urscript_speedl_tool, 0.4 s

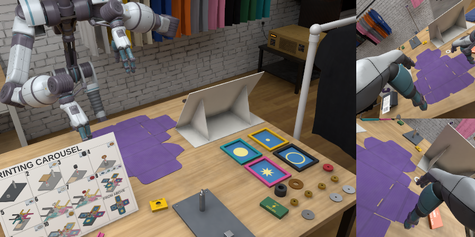R -456 816 1208, -5 99 9, 55 10 -83, 119, tips 21 -14 152, 30 130 154, 6 130 155. L -282 577 1454, -1 100 3, -53 -3 85, 119, tips 21 14 152, 30 -130 154, 6 -130 154. Base. Camera 907, -2 52 85, 100 4 0

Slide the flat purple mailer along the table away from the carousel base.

speedl(in_tool([-0.002, 0.039, 0.112, 0.00, 0.00, 0.00]), a=5) # right
rq_move(0) # right
set_thumb([0.000, 0.000, 0.000]) # right
set_index([0.000, 0.000, 0.000]) # right
set_middle([0.000, 0.000, 0.000]) # right
speedl(in_tool([-0.066, -0.128, 0.164, -0.06, 0.00, -0.03]), a=5) # left
rq_move(0) # left
set_thumb([0.000, 0.000, 0.000]) # left
set_index([0.000, 0.000, 0.000]) # left
set_middle([0.000, 0.000, 0.000]) # left
set_base([0.000, 0.000, 0.000])
